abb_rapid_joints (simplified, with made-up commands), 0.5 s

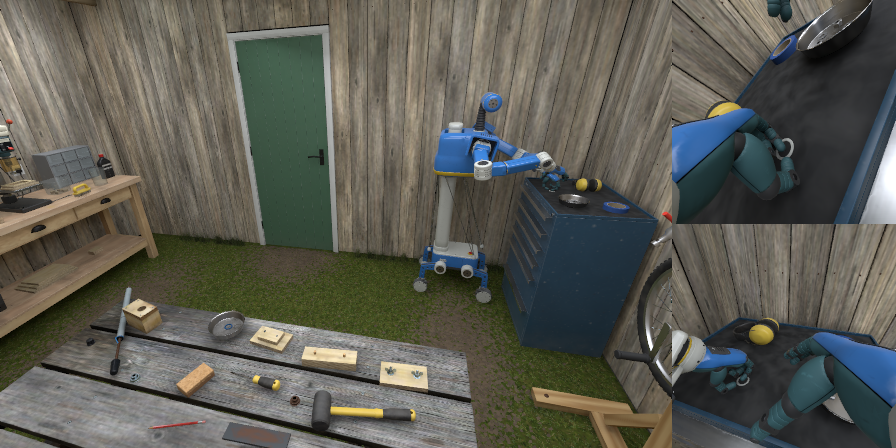R joints -11 80 18 114 108 -53 25, 479 -336 345, -2 64 -77, 100 3 0, 96, tips 15 -12 123, 21 106 124, 4 106 125. L joints 65 5 -60 89 28 -87 63, 518 -195 216, 0 0 -100, -94 34 0, 4, tips 18 -34 106, 18 -61 108, 6 -43 74. Torso joints 638. Base. Camera -104 -2538 981, -32 85 -43, 94 33 -4
T_ROB_R: MoveAbsJ [-10.9,80.2,18.2,114.4,107.8,-53.5,24.5], v10, fine, tool0;
T_ROB_R: g_MoveTo 96.0;
T_ROB_R: Set_thumb [15.0,-12.0,123.1];
T_ROB_R: Set_index [21.2,105.6,124.3];
T_ROB_R: Set_middle [4.0,106.3,125.3];
T_ROB_L: MoveAbsJ [65.0,5.4,-60.5,88.6,28.2,-86.8,62.7], v10, fine, tool0;
T_ROB_L: g_MoveTo 3.6;
T_ROB_L: Set_thumb [17.6,-33.8,106.4];
T_ROB_L: Set_index [17.9,-61.5,107.6];
T_ROB_L: Set_middle [6.3,-43.4,74.3];
Set_torso [637.8];
Set_base [0.0,0.0,0.0];

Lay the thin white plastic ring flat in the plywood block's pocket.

T_ROB_R: MoveAbsJ [-10.8,80.2,18.2,114.4,107.8,-53.5,24.6], v10, fine, tool0;
T_ROB_L: MoveAbsJ [65.0,5.4,-60.5,88.5,28.3,-86.8,62.6], v10, fine, tool0;
T_ROB_L: g_MoveTo 0.0;
T_ROB_L: Set_thumb [17.5,-38.0,106.4];
T_ROB_L: Set_index [18.6,-52.7,107.6];
T_ROB_L: Set_middle [6.2,-43.5,73.9];
